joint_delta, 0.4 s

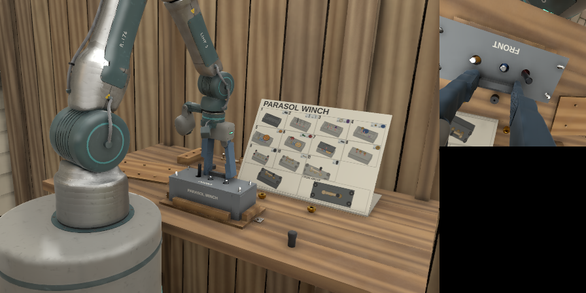R joints -1 15 133 5 33 -15, 405 18 94, -1 5 -100, -22 97 5, 61. Torso joints 169. Base. Camera -350 -740 465, 70 67 -27, 70 -72 4

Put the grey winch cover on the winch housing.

R497501501502498502509 B500500500
